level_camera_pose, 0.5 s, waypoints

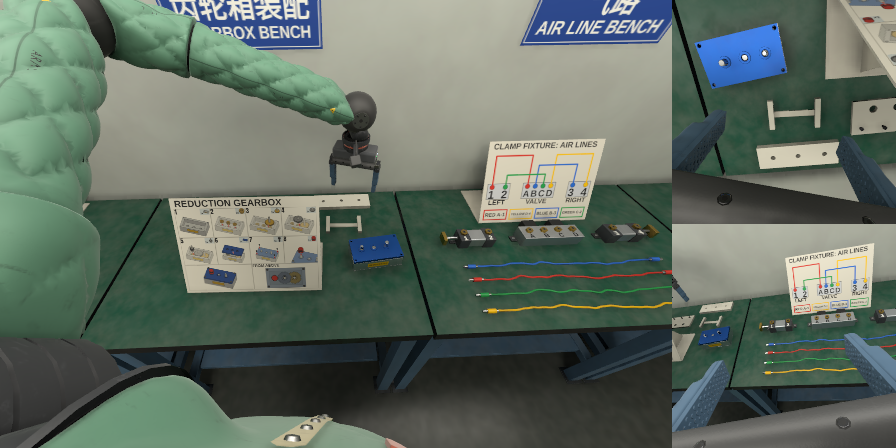R 655 214 107, -17 50 85, 98 -1 20, 110. L 48 487 605, 0 100 0, -96 0 28, 106. Base. Head 16 47. Camera 1586, 0 74 68, 100 0 0
R664554277483550585598499520110 L512622401500600500404500528106 B500500500 E500500

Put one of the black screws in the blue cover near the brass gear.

L483616412500600501410500456106
